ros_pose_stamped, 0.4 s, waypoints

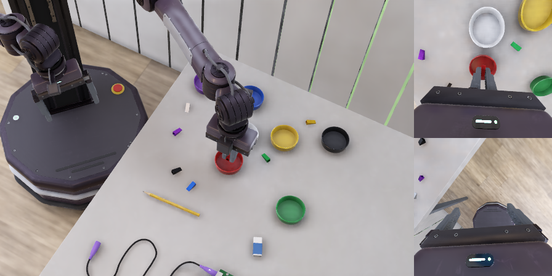R 379 -1 890, 22 13 -97, 1 -99 -13, 110. L 611 323 843, 1 0 -100, 75 66 0, 9. Camera 1306 -24 2219, -47 19 -86, 35 94 2
right_pose: {position: {x: 0.3795, y: -0.0012, z: 0.8896}, orientation: {x: -0.992, y: 0.000, z: -0.109, w: 0.067}}
right_gripper: {position: 0.1100}
left_pose: {position: {x: 0.6106, y: 0.3227, z: 0.8427}, orientation: {x: 0.411, y: 0.912, z: 0.001, w: 0.003}}
left_gripper: {position: 0.0087}

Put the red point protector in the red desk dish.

right_pose: {position: {x: 0.3796, y: -0.0014, z: 0.8901}, orientation: {x: -0.992, y: 0.000, z: -0.104, w: 0.065}}
left_pose: {position: {x: 0.6109, y: 0.3211, z: 0.8188}, orientation: {x: 0.409, y: 0.912, z: -0.002, w: 0.003}}
left_gripper: {position: 0.0002}
